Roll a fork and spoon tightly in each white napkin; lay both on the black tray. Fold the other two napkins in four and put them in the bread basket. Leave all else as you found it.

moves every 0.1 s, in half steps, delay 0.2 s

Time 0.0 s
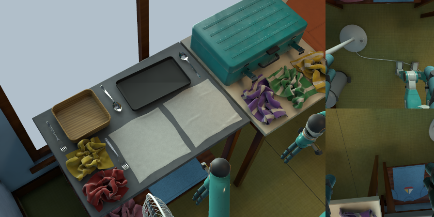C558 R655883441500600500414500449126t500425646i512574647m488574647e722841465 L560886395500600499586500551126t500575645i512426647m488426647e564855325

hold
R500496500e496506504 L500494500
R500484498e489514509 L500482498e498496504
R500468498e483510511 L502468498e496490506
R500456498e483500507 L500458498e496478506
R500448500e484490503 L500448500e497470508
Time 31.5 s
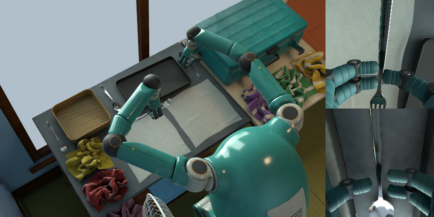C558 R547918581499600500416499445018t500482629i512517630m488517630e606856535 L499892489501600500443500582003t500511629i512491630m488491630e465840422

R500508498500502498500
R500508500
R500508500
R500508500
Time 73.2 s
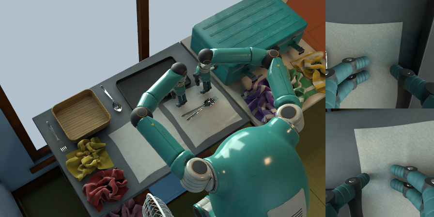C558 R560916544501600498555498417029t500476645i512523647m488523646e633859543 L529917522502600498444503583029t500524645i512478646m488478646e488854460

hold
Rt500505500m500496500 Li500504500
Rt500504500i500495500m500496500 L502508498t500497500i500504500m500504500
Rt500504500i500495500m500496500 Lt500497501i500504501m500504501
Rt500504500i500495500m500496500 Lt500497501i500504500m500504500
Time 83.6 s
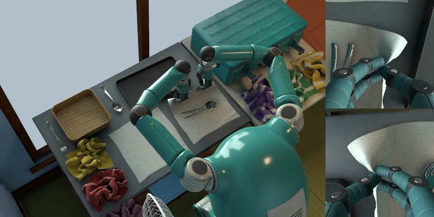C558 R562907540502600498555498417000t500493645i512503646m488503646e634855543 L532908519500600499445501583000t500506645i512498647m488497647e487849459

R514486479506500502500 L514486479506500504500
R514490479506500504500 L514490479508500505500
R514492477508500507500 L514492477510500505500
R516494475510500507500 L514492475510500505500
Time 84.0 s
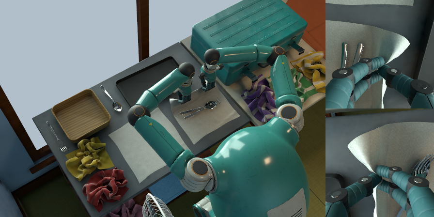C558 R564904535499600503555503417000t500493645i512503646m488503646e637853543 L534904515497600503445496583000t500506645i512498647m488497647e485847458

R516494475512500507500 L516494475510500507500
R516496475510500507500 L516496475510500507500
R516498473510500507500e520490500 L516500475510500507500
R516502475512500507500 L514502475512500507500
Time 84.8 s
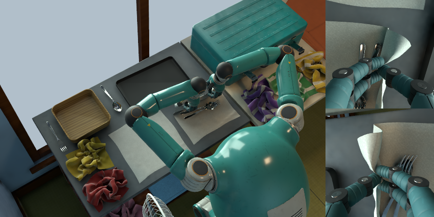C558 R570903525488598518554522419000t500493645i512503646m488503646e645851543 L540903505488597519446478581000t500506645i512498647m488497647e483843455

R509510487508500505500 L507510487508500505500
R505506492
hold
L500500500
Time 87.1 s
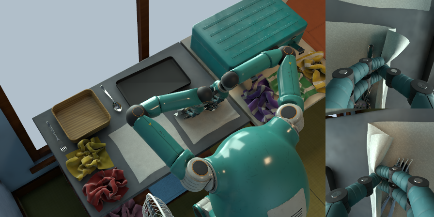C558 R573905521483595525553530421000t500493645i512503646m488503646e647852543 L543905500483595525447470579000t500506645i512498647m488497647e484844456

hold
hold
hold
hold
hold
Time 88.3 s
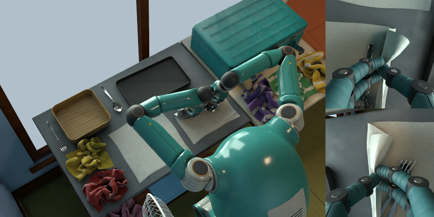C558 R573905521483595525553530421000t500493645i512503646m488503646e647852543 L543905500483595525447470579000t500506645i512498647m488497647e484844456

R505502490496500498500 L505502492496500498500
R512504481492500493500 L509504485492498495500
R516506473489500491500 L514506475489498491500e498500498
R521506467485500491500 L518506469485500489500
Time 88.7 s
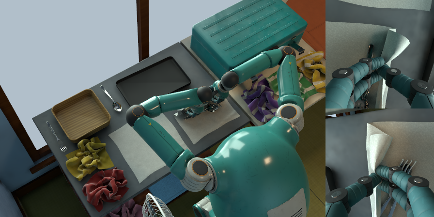C558 R573905520484596524553529420000t500493645i512503646m488503646e647852543 L543905500484596524447471580000t500506645i512498647m488497647e484844456

R523508462483500489500 L521508467483500489500
R523510462483500489500 L521510465483500489500
R523512464483500489500 L521512464483500489500
R521514467485500489500 L521514465485500489500
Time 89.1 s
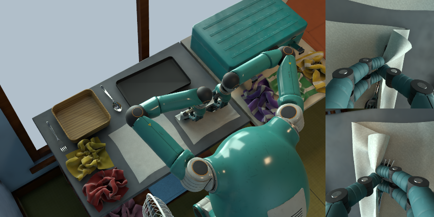C558 R577907513491599514555517418000t500493645i512503646m488503646e646853543 L547907494490598514445483582000t500506645i512498647m488497647e484845456

R516522473487500491500 L516522473487500491500
R514530479490500493500 L512530479490500495500
R509530487494500496500 L509532487494500498500
R505526492 L505526492496500498500
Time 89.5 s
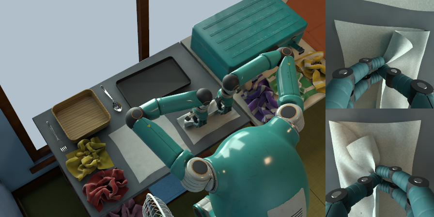C558 R582910506498600503556504417000t500493645i512503646m488503646e646855543 L551910486498600503444496583000t500506645i512498647m488497647e483849456

R502516496498500500500 L502516496
hold
hold
hold
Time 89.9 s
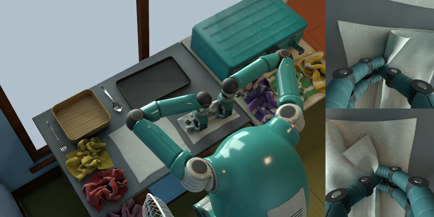C558 R583915504500600500556500417000t500493645i512503646m488503646e646859543 L553915484499600500444500583000t500506645i512498647m488497647e484853456

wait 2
R495500508502500500500 L496500506502500500500
R491500513504500502500 L491500513
R488500519504500502500 L486500519504500502500
R488500523504500502500 L484500523506500502500
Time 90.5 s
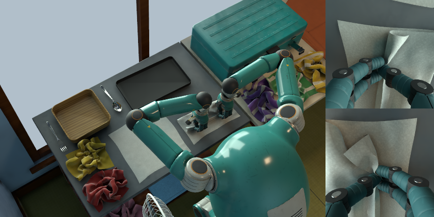C558 R583915504500600500556500417000t500493645i512503646m488503646e646858543 L553915484499600501444499583000t500506645i512498647m488497647e484853456

R486500523506500504500 L484500525506502504500
R486500523506500504500 L484500523504502504500
R488502519504500502500 L488500519504500502500
R493502513504500502500 L491500515
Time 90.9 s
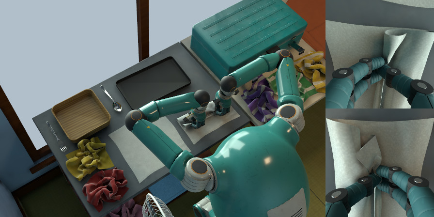C558 R580915509498600504556504417000t500493645i512503646m488503646e646858543 L549915489498600504444496583000t500506645i512498647m488497647e483853455

R496500506 L495500508502500500500
L498500502
hold
hold
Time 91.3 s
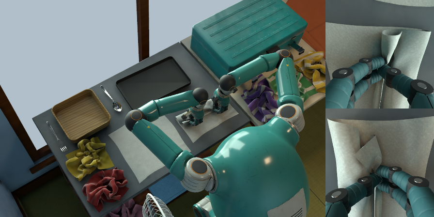C558 R578915512496600506556507417000t500493645i512503646m488503646e646858543 L548915492497600506445493583000t500506645i512498647m488497647e483852455

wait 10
R500500502
R498500504 L498500504 B498499500
R494500506 L494500506 B496499500
R491500507 L491500507 B494498500
R487500509 L487500509 B493498500
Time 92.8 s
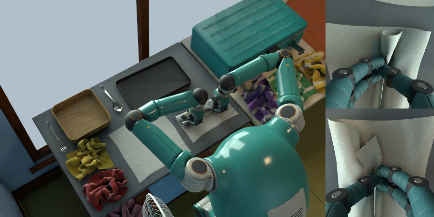C558 R578915512496600506556507417000t500493645i512503646m488503646e646858542 L547915493497600506445493583000t500506645i512498647m488497647e483852455

R485500513e490494501 L485500513 B491497500
R483500515 L483500515e496492496 B489497500
R481500517 L481500515 B488496500
R479500518 L479498516 B487496500
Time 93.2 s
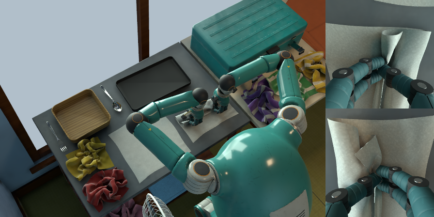C558 R578916512496600506556507417000t500493645i512503646m488503646e647858541 L547916493497600506445493583000t500506645i512498647m488497647e484853452

R477500518 L476500520 B486496500
R476498520 L474500520 B485496500
R476500520 L474500520 B485495500
R476500520 L474500520 B485495500
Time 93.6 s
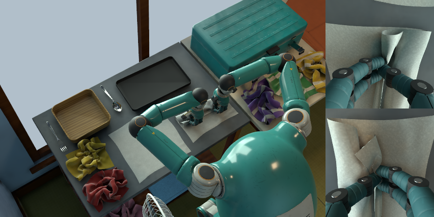C558 R578916512496600506556507417000t500493645i512503646m488503646e648858537 L547915493497600506445493583000t500506645i512498647m488497647e488851447

R476500522 L476500520 B485495500
R474500520 L474500520 B485495500
R477500518 L477500518 B485495500
R479500518 L477500518 B486496500
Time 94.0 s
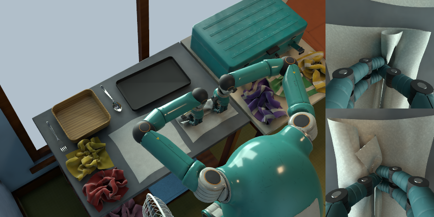C558 R578915512496600506556507417000t500493645i512503646m488503646e650858532 L547915493497600506445493583000t500506645i512498647m488497647e492852441

R481500517 L481500517 B487496500
R481500517 L481500517 B488497500
R485500515 L483500515 B490497500
R487500511 L485500511 B492497500
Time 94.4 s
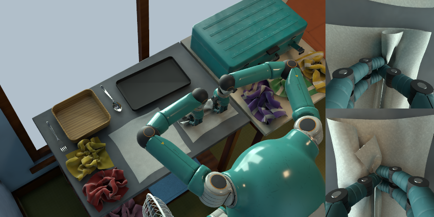C558 R578915512496600506556507417000t500493645i512503646m488503646e651859528 L547915492497600506445493583000t500506645i512498647m488497647e496852436

R487502509 L487500509 B493498500
R491502507 L491500507 B495499500
R496500504 L496500504 B497499500
hold
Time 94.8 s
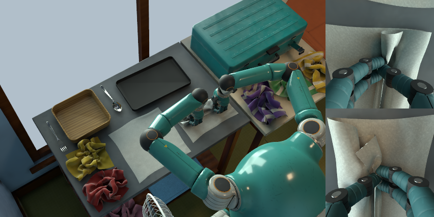C558 R578916512496600506556507417000t500493645i512503646m488503646e652859525 L547916492497600506445493583000t500506645i512498647m488497647e499852434

R500500502
hold
hold
hold
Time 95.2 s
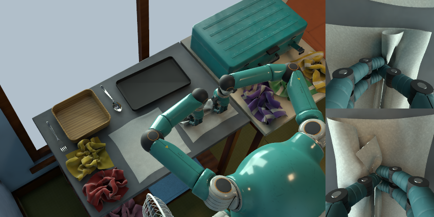C558 R578915512496600506556507417000t500493645i512503646m488503646e652859525 L547916493497600506445493583000t500506645i512498647m488497647e500852433

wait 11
Rt500522487i500482490m500485491
R500500498t500503496i500501498m500502498
R502500496500502500500t500476501i500526501m500526502
Rt500467502i500533501m500533502
R502498496498502500500t500463502i500531501m500533502
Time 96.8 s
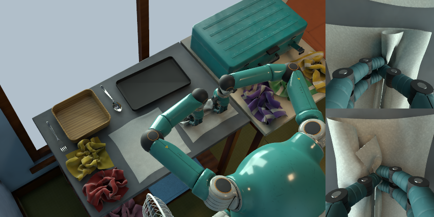C558 R578915512496600506555508417000t500493645i512504646m488503646e652859525 L547916492497600506445493583000t500506645i512498647m488497647e500852433

R504498494t500475499i500524499m500524499
R505498492498500498500t500489499i500513499m500513499
R505498492t500497499
R502498494
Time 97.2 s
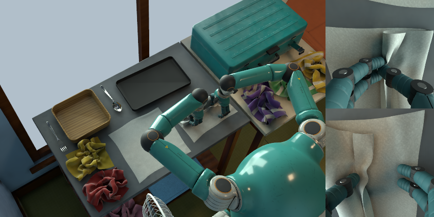C558 R579915511496600506554507416061t500458646i512536647m488537647e653859525 L547916492497600506445493583000t500506645i512498647m488497647e500852433

R502498496498500500500t500501500
R502494498496500498500
R500488502494500498500
R496480504494500498500
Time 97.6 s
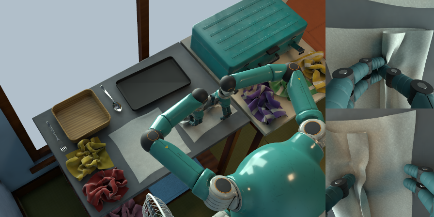C558 R579915509497600505555506416070t500455645i512543647m488543647e653859525 L547916492497600506445493583000t500506645i512498647m488497647e500852433

R494476506494502496500
R494474506494502496500
R494476506494500496500
R491480507494500496500
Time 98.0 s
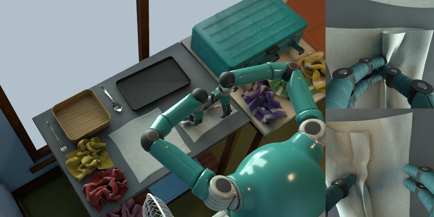C558 R579911510499600501554501416070t500456645i512543647m488543647e651857525 L547916492497600506445493583000t500506645i512498647m488497647e500852433

R491486507494502496500
R489494509494502496500
R489498511492502495500
R487500513492502495500
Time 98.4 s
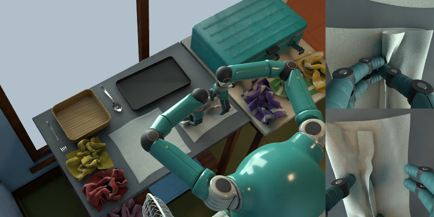C558 R577907511503600496553495416070t500456645i512543647m488543647e648856524 L547916492497600506445493583000t500506645i512498647m488497647e500852433

R485502515494500498500
R483504517494500498500
R483504519494500496500
R480504521494502496500
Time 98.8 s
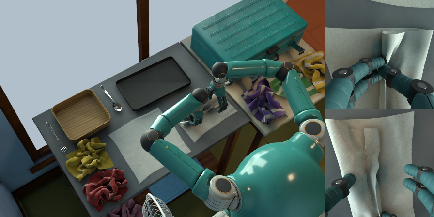C558 R575907514506599491552489415070t500456645i512543647m488543647e645856524 L547916492497600506445493583000t500506645i512498647m488497647e500852433

R481504519494502496500
R487502511
hold
R500500500500500500500
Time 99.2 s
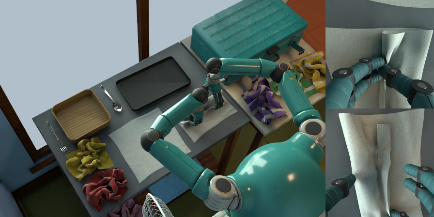C558 R571907518509599486551483416070t500456645i512543647m488543647e639857522 L547916492497600506445493583000t500506645i512498647m488497647e500852433

hold
hold
hold
hold
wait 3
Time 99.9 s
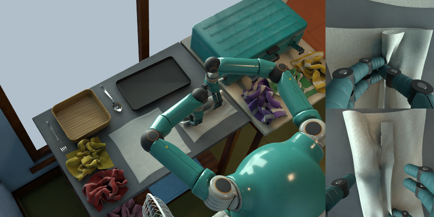C558 R570907518509598485551483416070t500456645i512543647m488543647e638857522 L547916492497600506445493583000t500506645i512498647m488497647e500852433

hold
hold
hold
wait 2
R498506506504500502500t500501500i500499500
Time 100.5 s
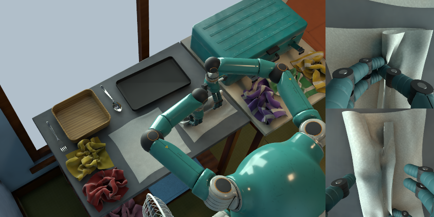C558 R570907518509598485551483416070t500456645i512543647m488543647e638857522 L547916492497600506445493583000t500506645i512498647m488497647e500852433

R493512510508500505500t500505500i500496500m500496500
R493516510510500507500t500502500i500498500m500498500
R494516506510500507500t500506500i500496500m500495500
R498516504508500505500t500499500i500501500m500500499
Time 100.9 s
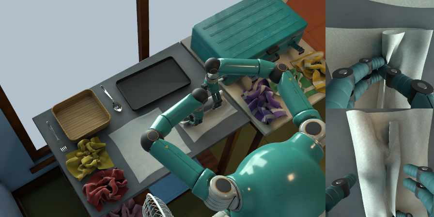C558 R569909520507599489551487415066t500458645i512541647m488542647e638857522 L547916492497600506445493583000t500506645i512498647m488497647e500852433

R500516502i500501500m500501500
R500516500502500502500i500501500m500501500
R500514498502500502500m500501500
R500514500504500502500
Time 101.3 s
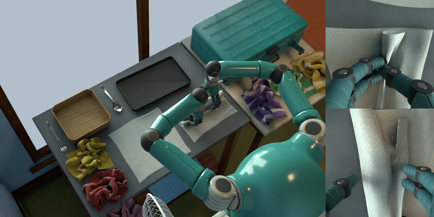C558 R569913521504600493552492415065t500459645i512541647m488541646e640859522 L547916492497600506445493583000t500506645i512498647m488497647e500852433

R500514500
hold
hold
R500500500
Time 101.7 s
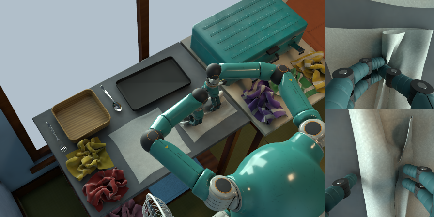C558 R569916520503600495552494415066t500458645i512541647m488541646e641860523 L547916492497600506445493583000t500506645i512498647m488497647e500852433

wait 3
Rt500505500i500495500m500495500
hold
Rt500505500i500495500m500495500
Rt500505500i500495500m500495500
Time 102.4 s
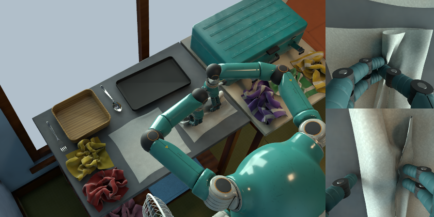C558 R569916520503600495552494415065t500458645i512540647m488541646e641860523 L547916492497600506445493583000t500506645i512498647m488497647e500852433

Rt500505500i500495500m500495500
Rt500505500i500495500m500495500
Rt500505500i500495500m500495500
Rt500505500i500495500m500495500
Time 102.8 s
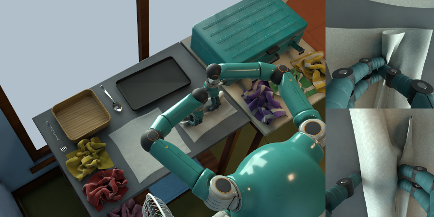C558 R569916520503600495552494415052t500465645i512534647m488534646e641860523 L547916492497600506445493583000t500506645i512498647m488497647e500852433

Rt500505500i500495500m500495500
Rt500505500i500495500m500495500
Rt500505500i500495500m500495500
Rt500505500i500495500m500495500
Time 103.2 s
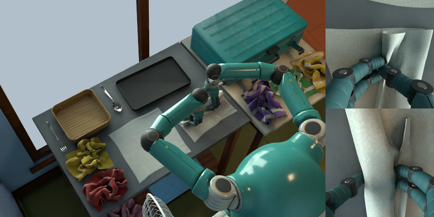C558 R569916520503600495552494415041t500471645i512529647m488530647e641860523 L547916492497600506445493583000t500506645i512498647m488497647e500852433

Rt500505500i500495500m500495500
Rt500505500i500495500m500495500
Rt500505500i500495500m500495500
Rt500505500i500495500m500495500
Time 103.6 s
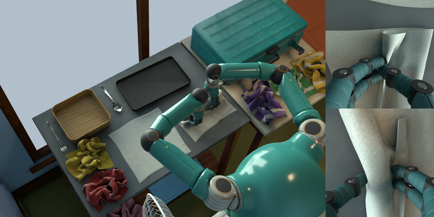C558 R569916520503600495552494415031t500476645i512523647m488525647e641860523 L547916492497600506445493583000t500506645i512498647m488497647e500852433

Rt500505500i500495500m500494500
Rt500505500i500494500m500494500
Rt500505500i500494500m500494500
Rt500506500i500494500m500494500
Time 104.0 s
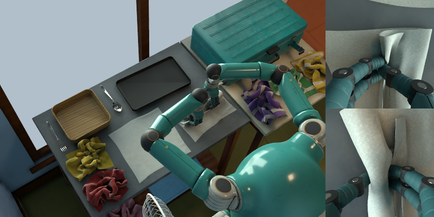C558 R569916520503600495552494415021t500481646i512519647m488520647e641860523 L547916492497600506445493583000t500506645i512498647m488497647e500852433

Rt500506499i500493499m500494499
Rt500506499i500499499m500494499
Rt500506500m500494500
hold
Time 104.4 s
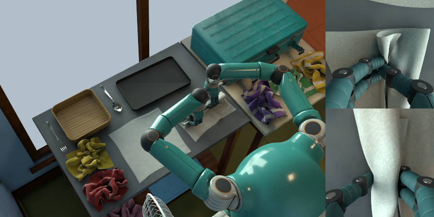C558 R569916520503600495552494415011t500486646i512514648m488513647e641860523 L547916492497600506445493583000t500506645i512498647m488497647e500852433

Rt500506500m500494500
Rt500508499m500492499
Rt500503499m500491499
Rt500506497i500497499m500494497
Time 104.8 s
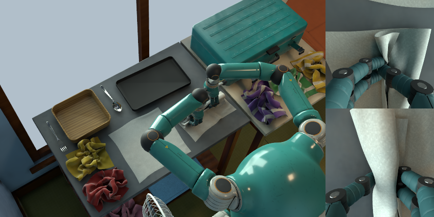C558 R569916520503600495552494415007t500489647i512515647m488511648e641860523 L547916492497600506445493583000t500506645i512498647m488497647e500852433

Rt500511495i500493498m500491496
Rt500513495i500492498m500491496
Rt500509497i500495499m500494498
hold
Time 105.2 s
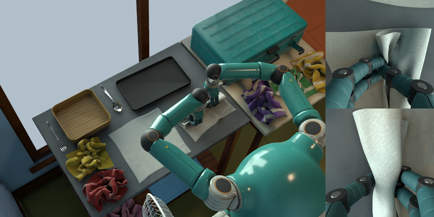C558 R569916520503600495552494415004t500491646i512514647m488508648e641860523 L547916492497600506445493583000t500506645i512498647m488497647e500852433

hold
Rm500493497
Ri500497499
hold
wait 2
